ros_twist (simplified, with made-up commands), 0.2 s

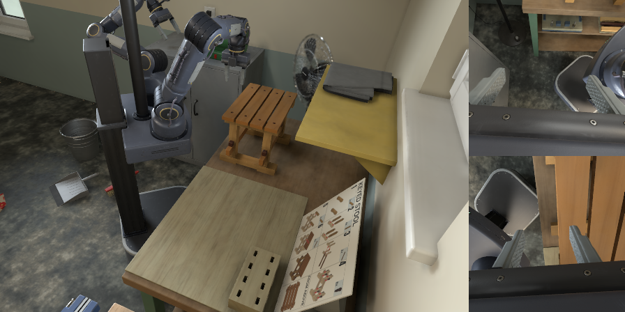R 365 -98 327, 1 0 -100, 75 -66 1, 60. L 190 383 376, 43 -44 -79, -71 -70 0, 110. Base. Camera -101 -1291 928, 30 72 -62, 94 -34 5

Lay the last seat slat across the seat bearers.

right_twist: {linear: {x: -0.150, y: 0.073, z: 0.078}, angular: {x: 0.02, y: -0.02, z: 0.00}}
right_gripper: {position: 0.097}
left_twist: {linear: {x: -0.002, y: 0.001, z: 0.000}, angular: {x: 0.00, y: 0.00, z: 0.00}}
left_gripper: {position: 0.110}
cmd_vel: {linear: {x: 0.000, y: 0.000}, angular: {z: 0.00}}
